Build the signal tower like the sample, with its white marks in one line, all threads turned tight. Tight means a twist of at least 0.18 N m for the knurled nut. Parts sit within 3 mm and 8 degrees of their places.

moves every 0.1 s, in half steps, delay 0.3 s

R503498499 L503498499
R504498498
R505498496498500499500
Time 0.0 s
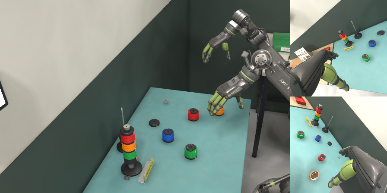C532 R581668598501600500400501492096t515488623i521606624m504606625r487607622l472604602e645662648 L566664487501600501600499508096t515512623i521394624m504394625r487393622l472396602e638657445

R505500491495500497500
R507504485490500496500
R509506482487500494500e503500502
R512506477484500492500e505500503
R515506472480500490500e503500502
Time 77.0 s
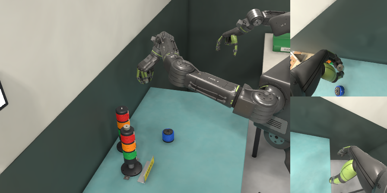C532 R600670625484598486432500573082t515498624i524595626m507596625r490540566l478539560e699638624 L492683584500600500593500537019t515471624i524437626m506438625r490459559l479460554e529641517

Li499507498r499499498l500499499 B499508518
B498516536
Lt502491498 B498522551
B498526559
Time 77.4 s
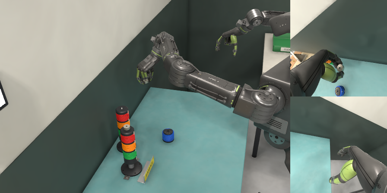C532 R599670624484598486431500573082t515498624i524595626m507596625r490540566l478539560e699638624 L491683583500600500592500538019t515471624i524437626m506438625r490458557l478459552e529641516

B497526559
B497523551
Lt502492498i498506498r500500501l501501500 B498516537
B499507519
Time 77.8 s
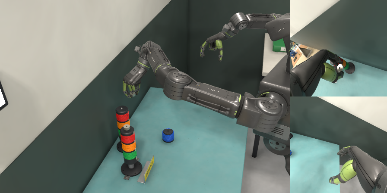C532 R574670608487598484421500561082t515498624i524595626m507596625r490540566l478539560e675637624 L474684550500600500585500552019t515471624i525437626m506438625r489457556l478458551e522641493

hold
hold
Lt501490498i499507498r500500499
hold
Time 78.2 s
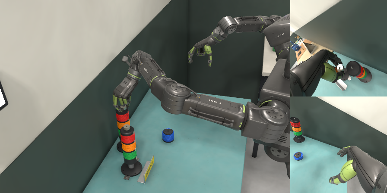C532 R561669595489598483415499553082t515498624i524595626m507596625r490540566l478539560e658638621 L467683529500600501580499560019t515471624i524437626m506438625r490457557l478459552e520641474

Ll500499500
Lt501491498
hold
Lt501492498i499506498
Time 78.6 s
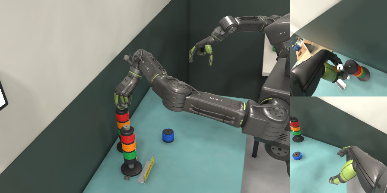C532 R562670598489598482416500554082t515498624i524595626m507596625r490540566l478539560e658638622 L468683531500600500580500560019t515471624i524437626m506438625r490457557l478459551e520641475

Lt501493498
Rt500497500i500503500m500503500 Lm500501499l501501500
R491498492496502502500t500490499i499507500m500511500 Lr500500501l501501501
R479498485492502505500 Lt502491498m500502499
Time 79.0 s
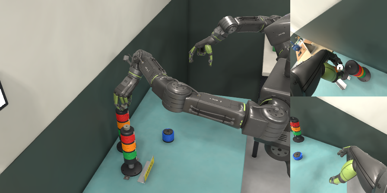C532 R562670597489598483415500553082t515498624i524595626m507596625r490540566l478539560e658638622 L468683530500600500580500560019t515471624i524437626m506438625r490457556l478458551e520641475

R460498473488504509500i500507499 Lt502488497i499508498m500503499r500499500
R443500463480508513500 Lt502486497i498509498m500504499r500500499l500499499
R432504458475510518500
R427510455474510519500 Lt502488497r500500499
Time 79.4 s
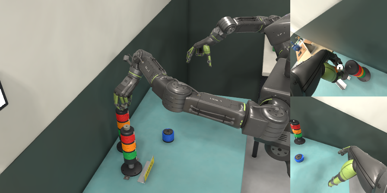C532 R558670595486597479416500555096t515489623i523602625m507605625r490540566l478539560e656638622 L468683530500600500580500560019t515471624i524437625m506438625r490457557l478459552e520641475

R423518453473510521500e445512497 Lt502490498i499508498m500503499
R423526453473510521500 Lt501493498i499507498m500502499
R426534452475510522500 Lt501495498i499506498m500501499
R428542453475510522500 Lt501496499i499505499r500501501l501501502
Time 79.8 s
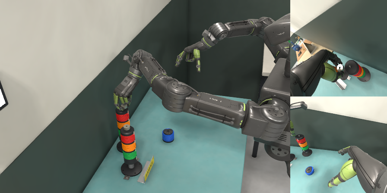C532 R542672586472589463420500560096t515488623i524604625m507606625r490540566l478539560e646639622 L468684530500600500580500560018t515471624i524436626m506438625r490457556l478458551e520641475

R427546455475510522500 Lr500501503l501501503
R427546455476510523500 Lt501491498i499506498
R425546454475510525500 Lt501489497i499507497m500502499r500500501l501500500
R425548454475512525500e439580474 Li499507498m500502500r500499498l500500498
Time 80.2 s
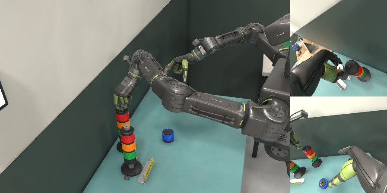C532 R525680575456575450425500566096t515488623i524604625m507606625r490540566l478539560e633645620 L468683530500600500580500560019t515472624i524437626m506438625r490458557l478459552e520641475

R427550455478512524500 Li499507498
R429550456478510524500 Lt502487497i498509498m500504499r500499498l500499498
R427552458478510524500 Lt502488497
R429554459480512525500 Lt502489497i498509497r500500499
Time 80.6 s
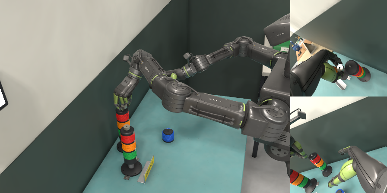C532 R505691564439554442431500572096t515488623i524604625m507606625r490540566l478539560e616665614 L468684530500600500580500560019t515471624i524437626m506438625r490457557l478459552e520641475

R433554461481512523500e460606421 Lt502491498i499508498m500503499
R438552464482510522500e465594415 Lt502492498i499507498m500502499
R452542471487508518500e476576421
R469532481493508512500e484556438 Lt501492498
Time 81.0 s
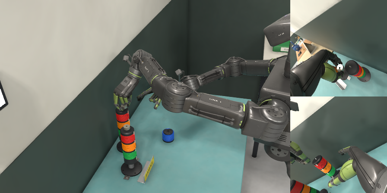C532 R491701555429535439435500576096t515488623i524604625m507606625r490540566l478539560e608683605 L468684530500600500580500560018t515471624i524437626m506438625r490457556l478458551e520641475

R485514493496506507500 Lm500501500l500500501
R497506498 Lr500500501
Ll500501501
Lt501493498i499506498
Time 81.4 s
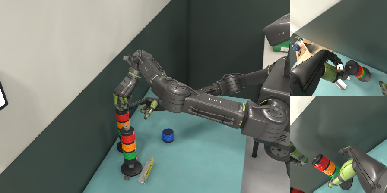C532 R481709549423522440439500579096t515488623i524604625m507606625r490540566l478539560e603699589 L467684530500600500580500560019t515471624i524437626m506438625r490457556l478458551e520641474

hold
hold
Lt502492498i499507498m500502499
R504496500 Lt502489498i499508498m500503499
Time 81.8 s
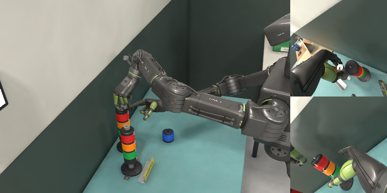C532 R481709549422521441440500580096t515488623i524604625m507606625r490540566l478539560e602701587 L468683530500600500580500560019t515471624i524437626m506438626r490457557l478459552e520641475

Lt502488497m500504498r500500499
Li498509497l500499499
Lt502490498i498508498m500503499
Lt502491498
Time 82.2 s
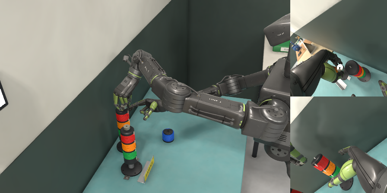C532 R481709549422521441440500580096t515488623i524604625m507606625r490540566l478539560e602701587 L468684530500600500580500560018t515471624i524437626m506438625r490457557l478459552e520641475

Lm500502500
Ri499502499m499500500r500500502
Rr500498516l502497507
Ri498502499m498500500r498517545l501503531
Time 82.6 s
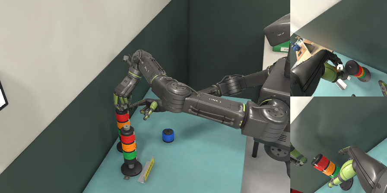C532 R481709549422521441440500580096t515488623i524604625m507606625r490540566l478539560e602701588 L468684530500600500580500560019t515471624i524437626m506438625r490457556l478458551e520641475

Ri498503499m498500500r497548553l496531547
Rr498563538l490559538
Rr499552513l492557515
Rr501525500l498538495
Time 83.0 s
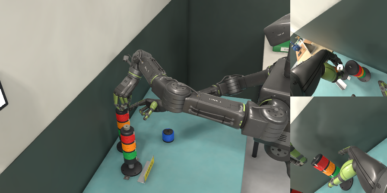C532 R481709549422521441440500580096t515488623i522602625m505606625r489543597l482537579e602701588 L468684530500600500580500560019t515471624i524437626m506438626r490457556l478458551e520641475

Rr500510498l501515493
R499498497t500509501i500492501m500492500r500498499l501502499 Lt501493498i499507498m500501499
R489506491i500490501m500489500 Lt501494499i499506498l501500501
R477514484t500508501i500493501m500495500r500495500 Lt500495499i499505498m500500499r500501501l501501502
